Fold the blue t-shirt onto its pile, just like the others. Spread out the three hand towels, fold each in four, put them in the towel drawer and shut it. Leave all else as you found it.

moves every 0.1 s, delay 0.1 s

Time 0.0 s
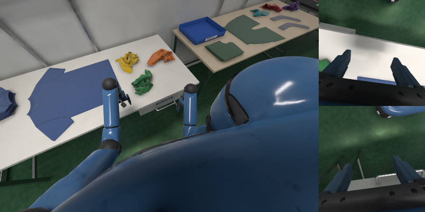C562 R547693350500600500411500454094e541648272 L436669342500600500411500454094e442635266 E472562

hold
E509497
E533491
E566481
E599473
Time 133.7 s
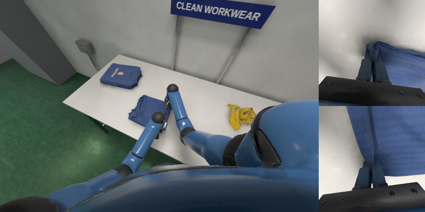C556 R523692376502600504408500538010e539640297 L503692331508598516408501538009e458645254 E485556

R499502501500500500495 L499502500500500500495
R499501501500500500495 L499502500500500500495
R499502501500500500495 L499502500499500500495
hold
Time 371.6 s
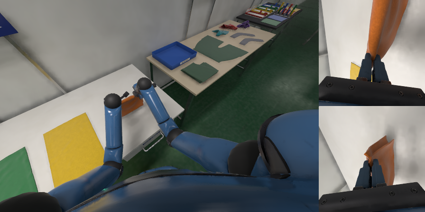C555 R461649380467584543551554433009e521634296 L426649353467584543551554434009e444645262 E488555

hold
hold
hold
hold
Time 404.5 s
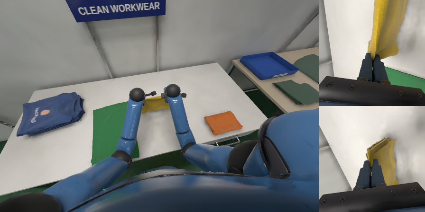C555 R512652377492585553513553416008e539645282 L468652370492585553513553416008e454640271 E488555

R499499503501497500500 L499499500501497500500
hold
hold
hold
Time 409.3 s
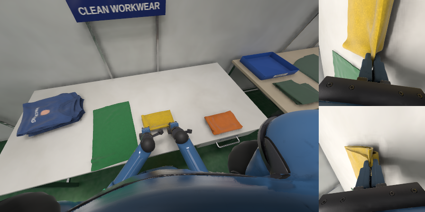C555 R520684336486574566515568428008e562645227 L477684327486574566515568428008e439649225 E488555

R503503489502500500500 L502503489
R501502495 L501501494501499501500
hold
L500501500500500500500
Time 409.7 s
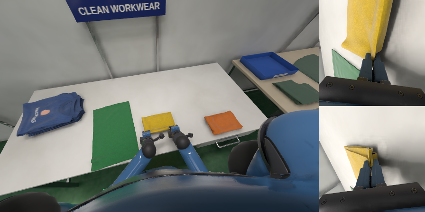C555 R521685333486572568514569429008e566642222 L478685324486572568515569430008e435649222 E488555

hold
hold
R500500499
R501501499500500500514 L500501499500500500514
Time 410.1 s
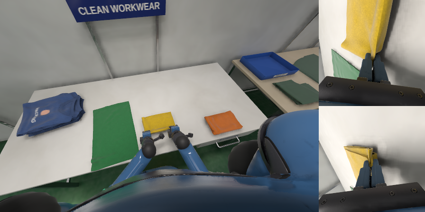C555 R521685333486572568514569429008e566642221 L478685324486572568515569429008e435649222 E488555

R501500499500500500509 L500500498500500500509
R501499498501500500515 L500499497500500500514
R501499494 L501499495
R502498492500500500510 L502498492501500500520
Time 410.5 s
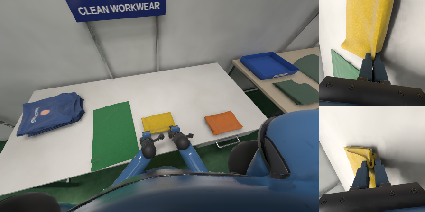C555 R521685331486572568514570430017e566642221 L478685322486572568515569429014e435649222 E488555

R502498491 L502497491
R502497491499501500504 L502497491499501500503
R502493492496504499500 L503493492495504500500
R502488493493507499504 L503488493492507499504
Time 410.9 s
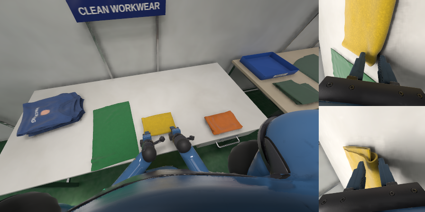C555 R522684328487573567513568428033e569640218 L479684319487573567514568428031e433648220 E488555

R502486495491509499500 L503486494490509499500
R503486495491509499504 L502486494489509499504
R503485494491509499500 L502486494489509499500
R502486494491508499500 L502487494490508499500
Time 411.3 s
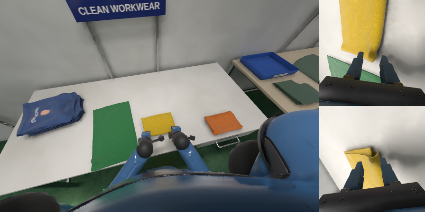C555 R523678325496581558504558419041e568642223 L480678316496583556504556417039e435649220 E488555

R501492496495505499500 L502492497494505499500
R500497499498502500500 L501497499
hold
hold
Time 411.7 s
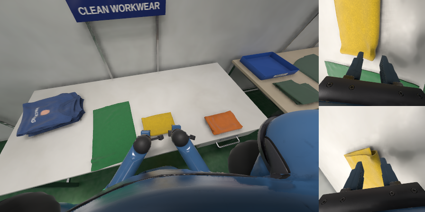C555 R524675323500585553499553415041e566644227 L480675314501587550499550413039e437649222 E488555

B500501500
B501507502
R500500500 B502518504
B504531507
B505542510
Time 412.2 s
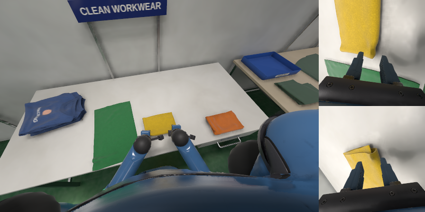C555 R523675323499585553499553415041e564644227 L479675314500587550499550413039e435649222 E488555

B506550512
B507555513
B507555513
B506553512
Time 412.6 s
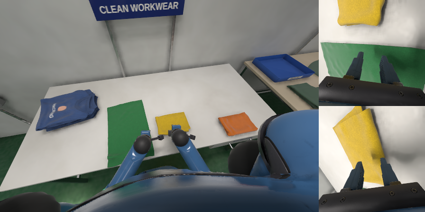C555 R524675324500585553499553415041e567644228 L481675314500587550500550413039e437649222 E488555

B506548511
B505540510
B503529507
B502517504
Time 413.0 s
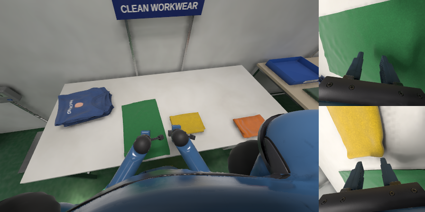C555 R524675324500585553499553415041e567644228 L481675314501586550500550414039e438649222 E488555

hold
hold
hold
hold
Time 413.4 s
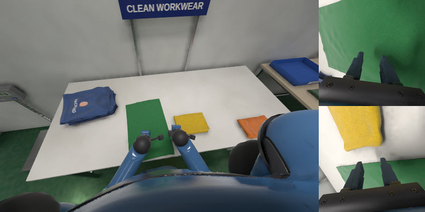C555 R524675324500585553499553415041e566644228 L480675314501586550500550414039e437649222 E488555

hold
hold
hold
hold
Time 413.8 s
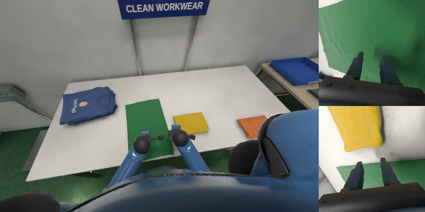C555 R524675324500585553499553415041e566644228 L480675314500586550500550414039e437649222 E488555

hold
hold
R499500502498505502500 L498500502499505502500
R497501505497511504500 L496501504497511504500
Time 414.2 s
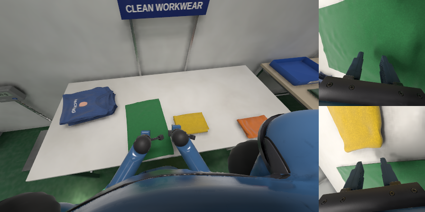C555 R524675323500585553499553415041e566644227 L480675314500586550500550414039e436649222 E488555

R496501509496513505500 L494502509496513504500
R495502514496512505500 L492502514496512504503
R493502519496512504500 L489502518497512505500
R490503523496513504500 L487502521497513505500
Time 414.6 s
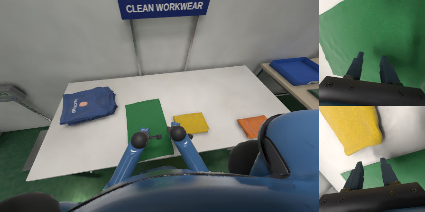C555 R522676328503588548481548414041e561647234 L478676318504589545481545413039e440649225 E488555

R488503527496513505500 L484503524496513505500
R487503529496512505503 L482503527496512505500
R487503532496512505500 L481503530497512505500
R486503534496512505500 L480503532497512505500
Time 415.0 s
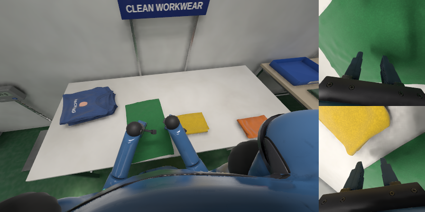C555 R518677339505591542461540417041e552650249 L471677329505592540461538416042e444650234 E488555

R485503536497512505500 L479503534497512504500
R484503537497512504500 L478503535497512504500
R483504538496512504500 L477504535496512505500
R483504538496513505500 L477504535496513505500
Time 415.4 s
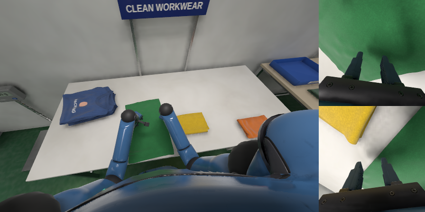C555 R511679355506593535443532424044e542649267 L462679344506594534443531424042e446648249 E488555

R484503538497513505500 L477503536497513505500
R484503538497512505500 L478503535497512505500
R484503536497512505500 L479503533497512505500
R485502534497512505500 L479502532497512505503
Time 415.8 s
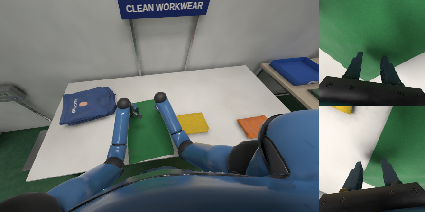C555 R504681372505596529427523435044e534643285 L452681360505596527427522435042e445643266 E488555

R486502532496512505500 L480502530497512505500
R486502530496512505503 L482502528497512505500
R487502527497512505500 L484502525497512505500
R489502524497512505500 L485502523497512504500
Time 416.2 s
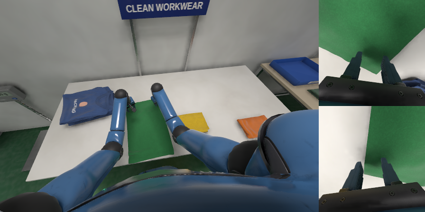C555 R497682387503598522415514449044e528633301 L443682373502598521415513449045e443635282 E488555

R491501520497512505500 L487501518497513504500
R493500515497512505500 L489500514497513505500
R495500510497513505500 L493500509497512505500
R496500506497512505500 L496500506498511504500
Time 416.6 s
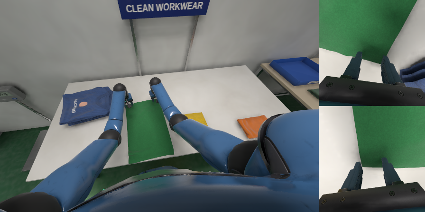C555 R493683396500599516406505466047e524623313 L437683382499599516406505467045e441626293 E488555

R498500502498507503500 L498499503499507503500
hold
hold
L500500499
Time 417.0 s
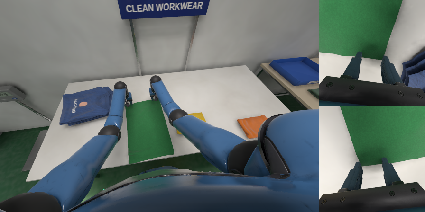C555 R492683398497599513403500477047e524620316 L436683384497599514403500477045e441624296 E488555

hold
hold
R500503501 L500502501
R500506502 L500506501
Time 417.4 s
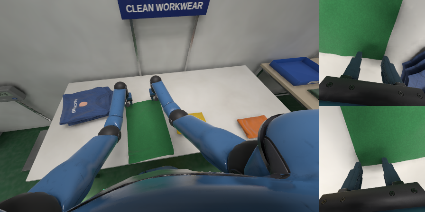C555 R492684398497599514403500477047e524620316 L436683384497599514403500477045e441624296 E488555

R500509503 L499509502
R500511504 L499511502
R500510503 L499510502
R500507502500500500494 L499507501500500500495
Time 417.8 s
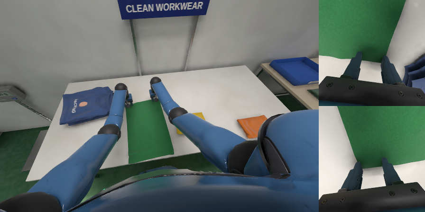C555 R492688399497599513403500477047e523618318 L436688385497599514403500477045e441623297 E488555

L500503501
R499502500500500500490 L501502501500500500490
R498503499 L502502501
R498502499500500500493 L503502501500500500490
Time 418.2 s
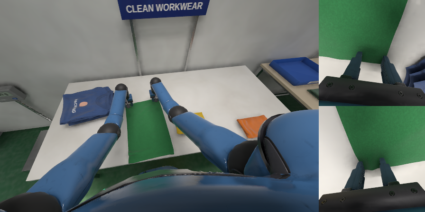C555 R492689400497599513403500477037e523617319 L436689386497599514403500477045e441622298 E488555

R498502499 L502502500500500500494
R499502499500500500494 L502502500500500500490
R499502499 L502502500
R498502499500500500494 L502502500499500500493
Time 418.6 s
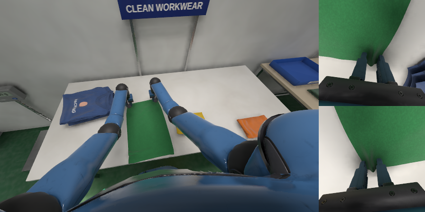C555 R491689400496599514403500477025e523617319 L437689386497599514403500477026e441621298 E488555

L502502500
R498502499500500499495 L502502500500500500494
R498502499 L502502500
R498502499499500500493 L502502500500500500493
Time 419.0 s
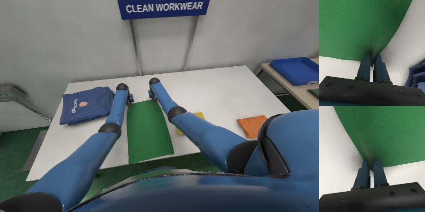C555 R490689399497599514403500477014e522617319 L438689386497599514403500477013e441621299 E488555

R498502499499500500493 L502502500500500500493
R499502500500500500500 L502502500
R498502499 L503502500
R498502499 L503502501
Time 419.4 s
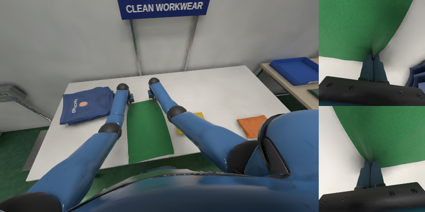C555 R489689399497599514403500477006e522616319 L438689386497599514403500477005e442621299 E488555

L502502500500500500490
L501502500
hold
hold
hold
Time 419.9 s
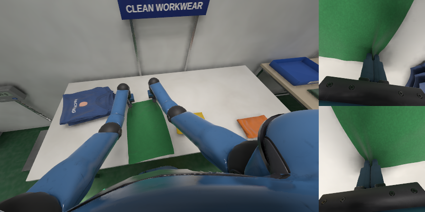C555 R489689399497599514403500477006e521616319 L439689386497599514403500477004e442621299 E488555

R500499500 L501499501
R500496502 L501495502
R500496504502501501500 L500495505501501500500
R500496505505502502500 L500496507503502501500
R501497505505502502500 L500497509504502501500
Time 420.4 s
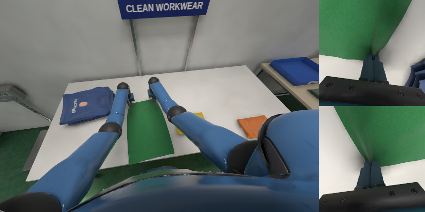C555 R489687400496599515403500477006e522617318 L439687387497599515403500477004e442620299 E488555

R501497506505502501500 L501498511504502501500
R501498507505502501500 L500498512504502501500
R501499507505502502500 L500498513504502501500
R501499507506502502500 L500499513504502501500
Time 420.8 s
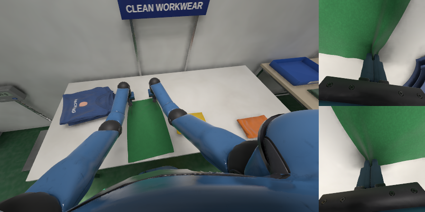C555 R489687403495597522402499480006e523620316 L439686392496598520402500480004e443619301 E488555

R501499506506502502500 L500499511505502501500
R501499504505502502500 L500498508505502501500
R501498503505502501500 L500499505504502501500
R500499501503501501500 L500499503502502501500
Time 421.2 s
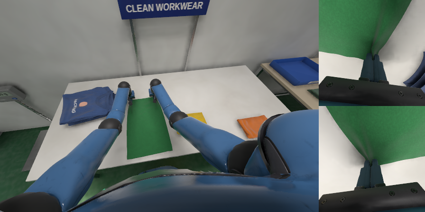C555 R490686405493595530401498483006e524623313 L439686396495596526402500482004e443617302 E488555

hold
hold
hold
R501497497498499500500 L501497497499500499500
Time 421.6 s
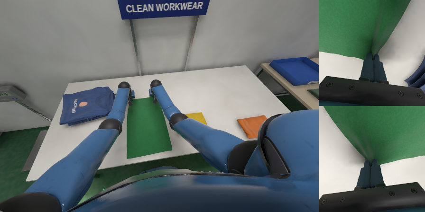C555 R490686406492594533401497484006e525624312 L439686397495596529401499484004e443617302 E488555

R501494493496499500500 L502493492498500497500
R502489488495499500500 L502489487498500497500
R503485485494499500500 L503486483498499497500
R504483482494499500500 L504484481497499497500
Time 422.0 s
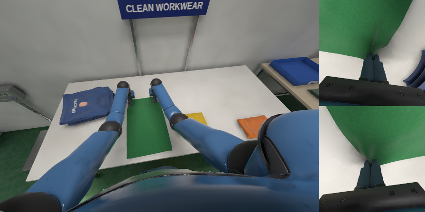C555 R490683403492596528402496483006e525624312 L440683394497596527401502484004e442620299 E488555

R504483481495499500500 L504483480497500497500
R504482481499499501500 L504482479500500498500
R504481479503500502500 L504481478504500499500
R504479476504500502500 L505479477505500500500
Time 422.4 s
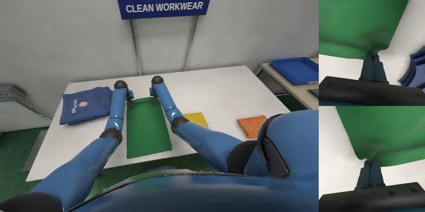C555 R492676395491597523402495482006e527629308 L441676385501597525402505483004e442627291 E488555

R504478474504500502500 L505477474505501500500
R505478472505500502500 L505477472505501499500
R505479471505500502500 L506479472505500499500
R505481471504500502500 L506481472505500500500
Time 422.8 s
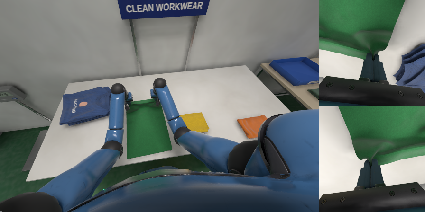C555 R494666384487595530402493481006e531637297 L443666374501595533402507484004e443636280 E488555

R506483471504500502500 L505484471505500500500
R505485471506500502500 L505486471506500500500
R505487470507500503500 L506487471507500499500
R506488470507500503500 L506488470508500499500
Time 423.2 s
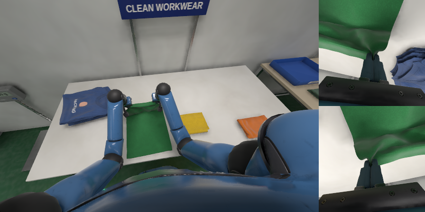C555 R496658371484591537402491480006e535643285 L445658361501591541402508484004e444643267 E488555

R506490470508500503500 L506490470509500500500
R505492470508500503500 L506492471509500500500
R505495472507500504500 L506495472508501499500
R505499474507500503500 L505500474507501499500
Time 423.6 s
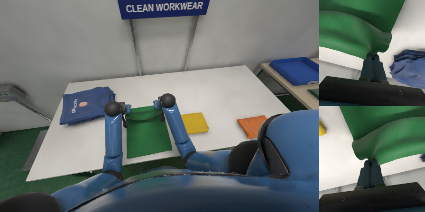C555 R498654357480585548403489479006e541648270 L448654348502585552402511485004e444648251 E488555

R504504476507500503500 L505504476507500500500
R504508477506500503500 L504508477507500500500
R504511478506500503500 L504511478507500499500
R504513478506500503500 L505513478507500499500
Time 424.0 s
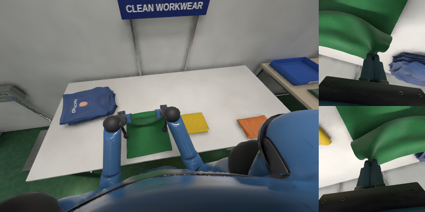C555 R500655346476579557403487478006e549650254 L450655337502579561402513487004e444650233 E488555

R504514477506500503500 L505514477507500500500
R505515476505500502500 L504515475506500500500
R505517474504500501500 L504516474505501499500
R505519473504500501500 L505518474504501499500
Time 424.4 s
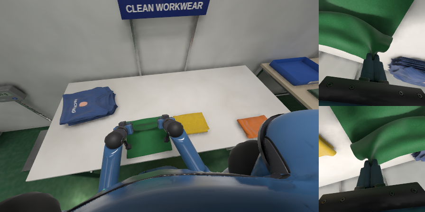C555 R502661336474573563404485477006e560648238 L452661327502573569402514488004e441648213 E488555

R505520473503500502500 L506520473503500500500
R505520473503500502500 L505521473503500500500
R505520474503500501500 L505521474504500499500
R504520476503500501500 L505520476504500499500
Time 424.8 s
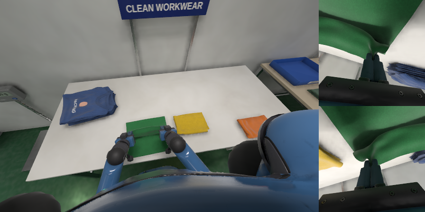C555 R504670324472569567404485477006e574642227 L454670315503569573402515489004e435642195 E488555

R504519478503500502500 L504518478503501500500
R504518479503499502500 L504517479503501500500
R504517480 L504517480503500499500
R503514484502500501500 L504514484502500499500
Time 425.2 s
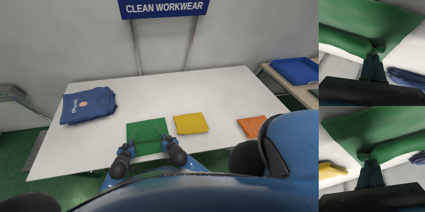C555 R506678314471565570404484475006e588636226 L456678305503565576402516490004e426635185 E488555

R502510488502500501500 L503511488502500500500
R501505494
hold
L500500500
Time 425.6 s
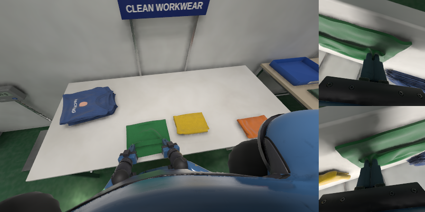C555 R507683308470563572405483475006e595634230 L457683299503562578402517491004e418632184 E488555

hold
hold
hold
R501500496 L500500495
R503500492500500500509 L500500491500500500515
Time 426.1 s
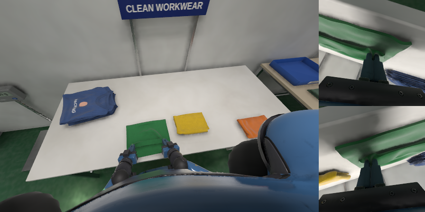C555 R507683308470563572405483475006e595634230 L457683299503562578402517490004e419632184 E488555

R506499493499500500500 L497499492499500500510
R507498496498500500517 L495498494498500499518
R507497496498500499500 L495496494497500499500
R506495495497500499521 L496495493497501500514
